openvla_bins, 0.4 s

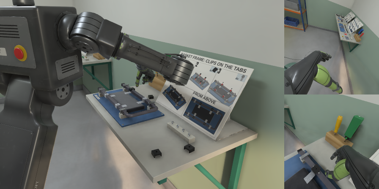R -7 -62 1171, -29 77 56, 63 -29 72, 24, tips 15 19 125, 15 74 125, 6 44 74, -9 40 66, -21 39 59. L -706 -347 1129, 68 46 57, 63 2 -77, 96, tips 15 12 123, 21 -106 124, 4 -106 125, -13 -107 122, -28 -104 102. Base. Camera 467, 0 -93 -37

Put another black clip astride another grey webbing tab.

143 127 126 117 86 89 65 128 128 128 128 128 128 128 128 128 128 128 128 128 128 128 128 128 128 128 128 128 255 128 128 128 128 128 128 128 128 128 128 128 128 128 128 128 128 128 128
